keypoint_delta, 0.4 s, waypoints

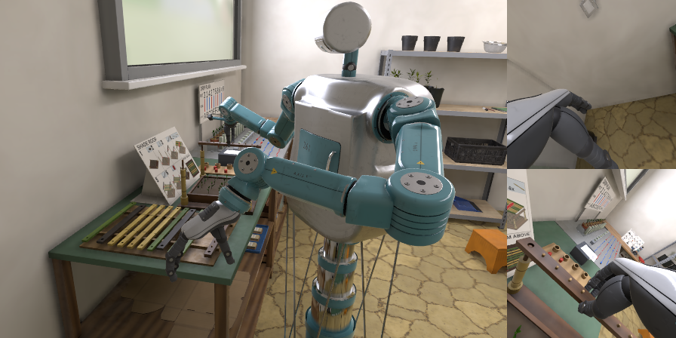R -107 431 1689, 0 100 2, 11 -2 99, 19, tips 15 30 126, 22 64 127, 4 64 127. L -91 404 601, 0 100 0, 91 0 41, 96, tips 15 12 123, 21 -106 124, 4 -106 125. Base. Camera 1456, 1 32 95, 100 -3 0

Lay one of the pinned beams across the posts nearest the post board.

R500514500502499515498500485t500513497i500494499m501494498 L500500500 B500500500
